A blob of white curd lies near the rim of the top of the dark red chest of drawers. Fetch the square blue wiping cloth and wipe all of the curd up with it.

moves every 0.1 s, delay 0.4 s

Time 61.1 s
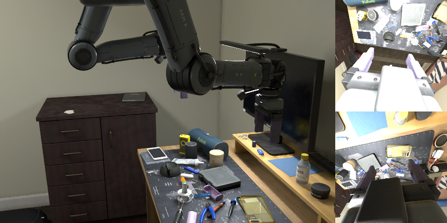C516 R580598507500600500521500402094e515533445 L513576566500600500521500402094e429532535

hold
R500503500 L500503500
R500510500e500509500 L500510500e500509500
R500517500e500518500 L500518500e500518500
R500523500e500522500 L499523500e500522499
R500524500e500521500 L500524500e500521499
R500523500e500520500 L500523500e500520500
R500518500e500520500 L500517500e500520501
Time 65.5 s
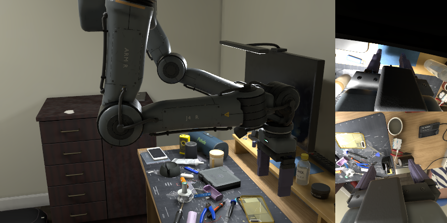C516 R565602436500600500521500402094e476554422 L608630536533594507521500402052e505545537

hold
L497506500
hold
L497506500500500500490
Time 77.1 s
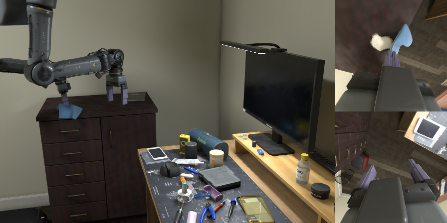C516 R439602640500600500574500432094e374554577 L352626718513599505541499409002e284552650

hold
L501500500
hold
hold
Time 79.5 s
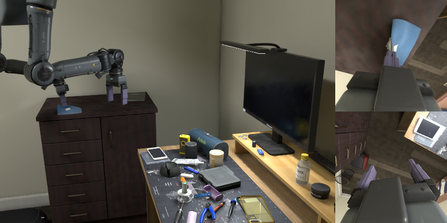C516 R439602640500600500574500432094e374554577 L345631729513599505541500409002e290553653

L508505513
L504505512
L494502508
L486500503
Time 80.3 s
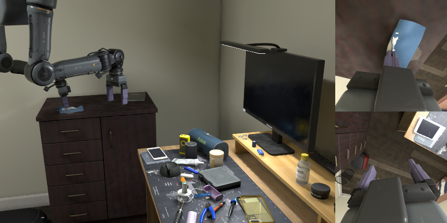C516 R439602640500600500574500432094e374554577 L345635738513599505541500409002e294555661

L506495512
L509494513
L511494513
L509494512
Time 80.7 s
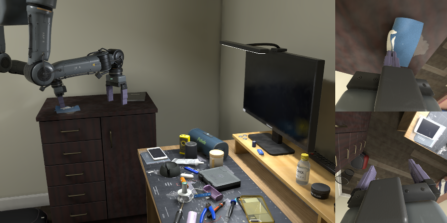C516 R439602640500600500574500432094e374554577 L339635739513599505541500409002e293554659

L500493509
L491492505
L486493502
L484493502
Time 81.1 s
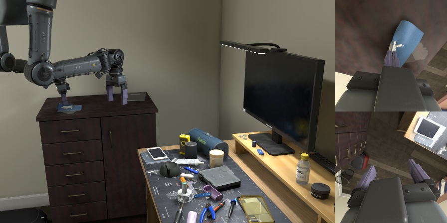C516 R439602640500600500574500432094e374554577 L343632745513599505541500409002e296555664

L485492503
L488491504
L495491508
L502490512
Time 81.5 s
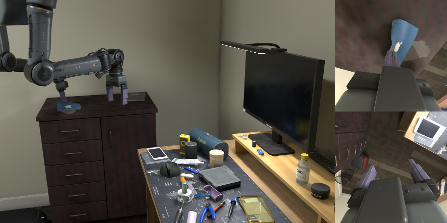C516 R439602640500600500574500432094e374554577 L339629747513599505541500409002e297555664

L505488513
L504486513
L500480513
L496472513
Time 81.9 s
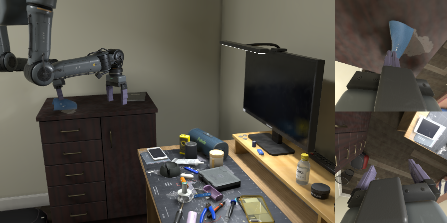C516 R439602640500600500574500432094e374554577 L335625750513599505541500409002e298555663

L493468512
L493471511
L496483507
L499494502
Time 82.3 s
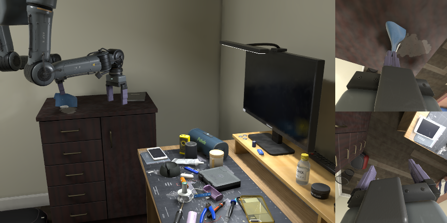C516 R439602640500600500574500432094e374554577 L336617756513599506541500409002e302555667

hold
hold
hold
hold
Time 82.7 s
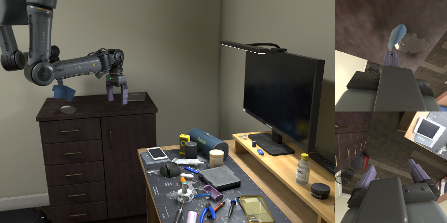C516 R439602640500600500574500432094e374554577 L333607760513599505541500409002e307554669

hold
hold
hold
hold
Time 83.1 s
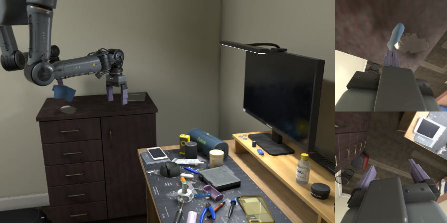C516 R439602640500600500574500432094e374554577 L333607759513599505541500409002e307554669

hold
hold
hold
hold
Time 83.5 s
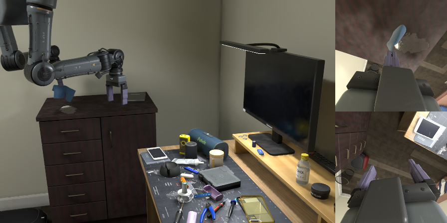C516 R439602640500600500574500432094e374554577 L333607759513599505541500409002e307554669

hold
hold
hold
hold
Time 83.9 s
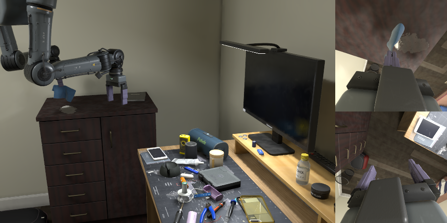C516 R439602640500600500574500432094e374554577 L333607759513599505541500409002e307554669

hold
L503501480
L507502459
L508505451
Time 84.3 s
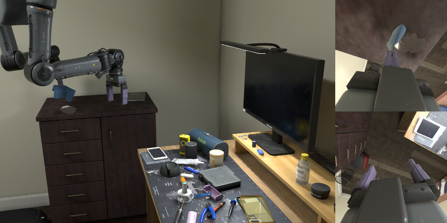C516 R439602640500600500574500432094e374554577 L333607759513599505541500409002e307554669

L507508456
L503514466
L497520474
L490522491
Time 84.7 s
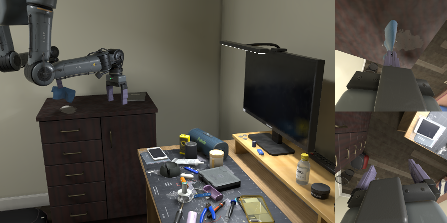C516 R439602640500600500574500432094e374554577 L336608748513599506541500409002e305554661

L485523507
L485521515
L487518515
L489515516
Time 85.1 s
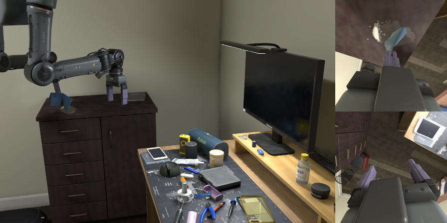C516 R439602640500600500574500432094e374554577 L336615734513599505541500409002e296553649

L491513517
L494512516
L497511514
L495510511
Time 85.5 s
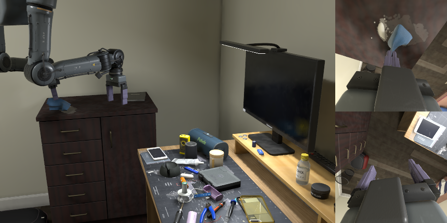C516 R439602640500600500574500432094e374554577 L330624740513599505541499409002e296553652

L491510509
L488510506
L489509506
L496507509
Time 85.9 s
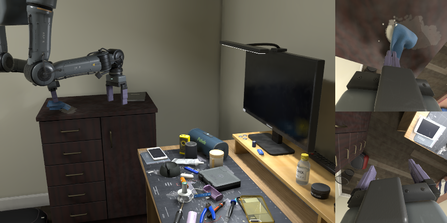C516 R439602640500600500574500432094e374554577 L327629747513599505541500409002e296555659

L503505512
L504502513
L500499512
L493495507
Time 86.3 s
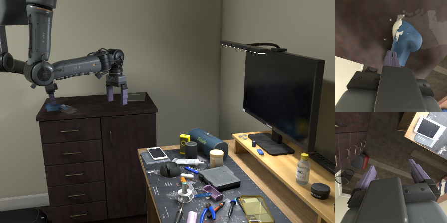C516 R439602640500600500574500432094e374554577 L323633750513599505541500409002e295555663

L488493504
L491491505
L498489509
L505489511
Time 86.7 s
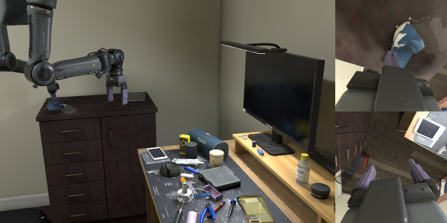C516 R439602640500600500574500432094e374554577 L323634755513599505541500409002e296555668

L507490510
L500490508
L492489505
L488488503
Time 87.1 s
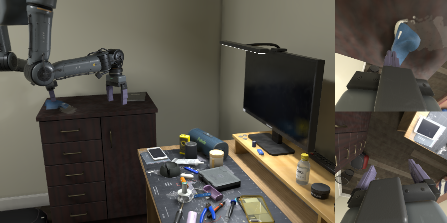C516 R439602640500600500574500432094e374554577 L320629758513599506541500409002e297555669

L490488504
L497488507
L502486509
L502483509
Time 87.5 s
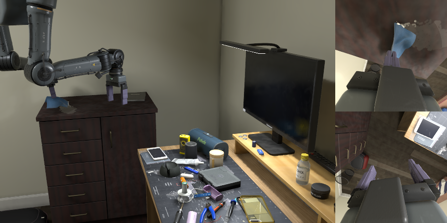C516 R439602640500600500574500432094e374554577 L319625761513599506541500409002e299555672

L500478509
L497474508
L495472506
L496483503
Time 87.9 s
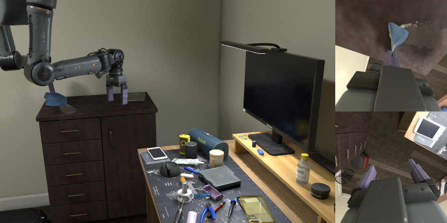C516 R439602640500600500574500432094e374554577 L318618764513599506541500409002e302555673

L498495501
hold
hold
hold
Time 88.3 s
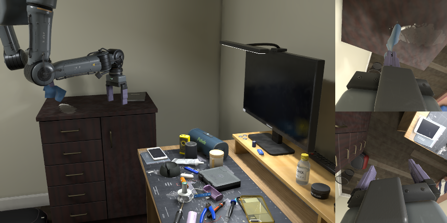C516 R439602640500600500574500432094e374554577 L317607767513599506541500409002e308554676

hold
hold
hold
hold
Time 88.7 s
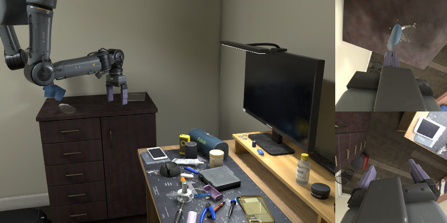C516 R439602640500600500574500432094e374554577 L316607767513599505541500409002e309554676

hold
hold
hold
hold
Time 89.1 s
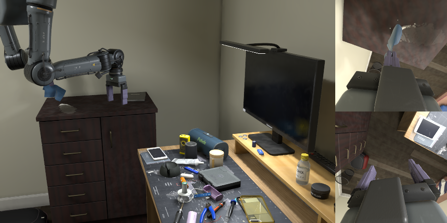C516 R439602640500600500574500432094e374554577 L316607767513599505541500409002e309554676

hold
hold
hold
hold
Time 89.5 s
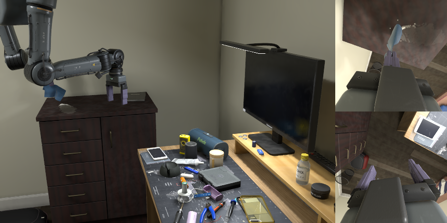C516 R439602640500600500574500432094e374554577 L316607767513599505541500409002e309554676

hold
hold
hold
hold
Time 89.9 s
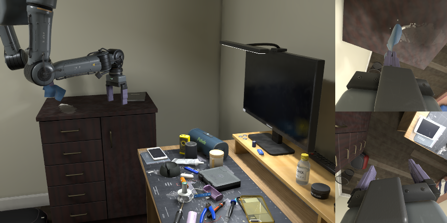C516 R439602640500600500574500432094e374554577 L316607767513599505541500409002e309554676

hold
hold
hold
hold
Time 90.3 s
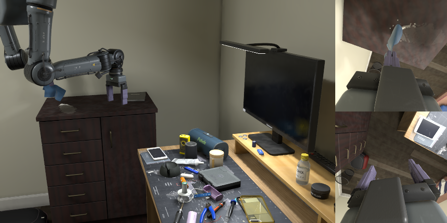C516 R439602640500600500574500432094e374554577 L316607767513599505541500409002e309554676

hold
hold
hold
hold
